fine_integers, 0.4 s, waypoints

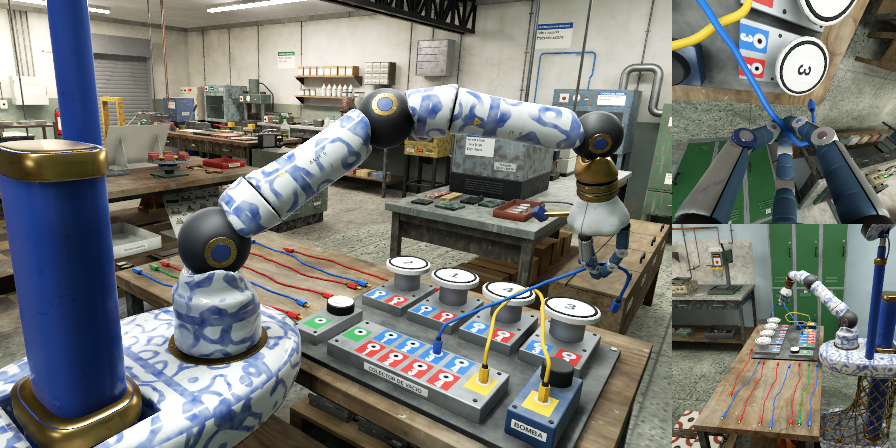R 545 -450 1073, 34 -9 -94, 90 -27 35, 0, tips 0 -6 149, 7 2 149, -4 4 149. Base. Camera -373 -605 1363, 74 62 -26, 64 -76 3
54515,-44996,107330,22851,16993,3190,0,0,-598,14872,722,189,14852,-447,414,14883,0,0,0

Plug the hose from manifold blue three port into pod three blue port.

55004,-44698,108318,22540,16974,3440,597,0,754,14093,-995,-575,13823,1135,-597,13833,2,-11,0
